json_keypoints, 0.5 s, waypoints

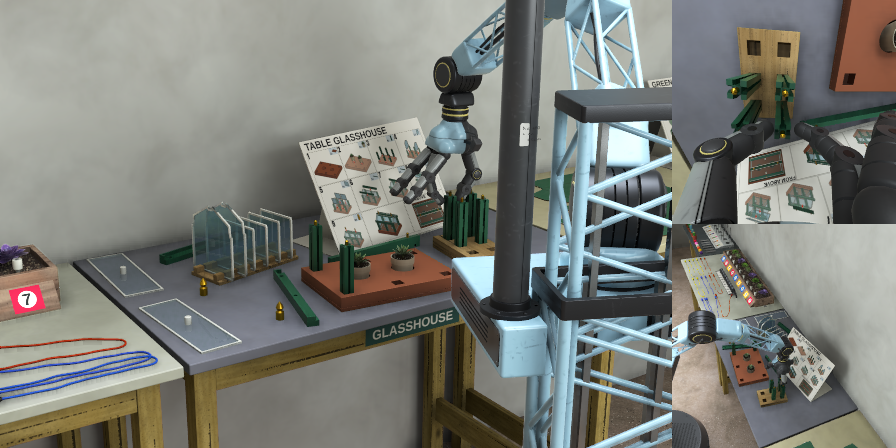R 788 82 132, -1 4 -100, -27 96 4, 27, tips 0 -26 176, 30 122 160, 0 24 178, -30 125 157. Base. Camera -1418 648 792, 94 -13 -31, -14 -99 -1
{"arm": {"points": [788.6, 76.9, 251.7, 794.4, 58.8, 130.9, 781.6, 104.3, 132.8], "thumb": [0.0, -26.3, 175.6], "index": [30.3, 121.9, 159.5], "middle": [0.0, 24.3, 178.0], "ring": [-30.3, 124.6, 157.0]}, "base": [0.0, 0.0, 0.000]}

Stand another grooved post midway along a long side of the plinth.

{"arm": {"points": [788.6, 76.9, 251.9, 790.7, 71.8, 131.6, 785.2, 91.3, 132.3], "thumb": [0.0, 7.1, 161.1], "index": [30.3, 116.6, 163.6], "middle": [0.0, -23.0, 152.8], "ring": [-30.3, 116.7, 163.5]}}
